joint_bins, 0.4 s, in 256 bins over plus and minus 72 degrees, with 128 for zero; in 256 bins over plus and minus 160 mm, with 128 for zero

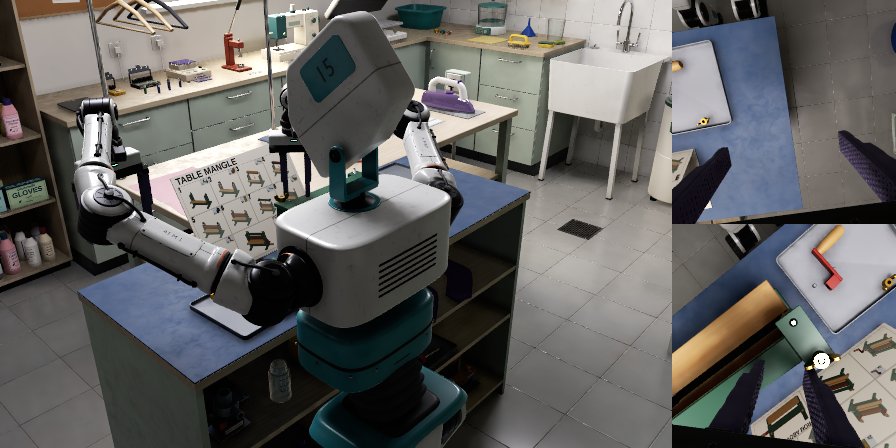R joints 116 40 -97 85 -71 101 -89, 498 -226 231, 0 0 -100, 71 71 1, 46. L joints 118 33 -96 64 108 -109 33, 538 257 289, 0 0 -100, 0 100 0, 128. Torso joints 395. Base. Camera -725 835 922, 64 -63 -44, -71 -71 -2

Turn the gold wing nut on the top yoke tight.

131 128 128 140 132 125 140 91 128 128 128 128 128 128 128 255 128 128 128 128
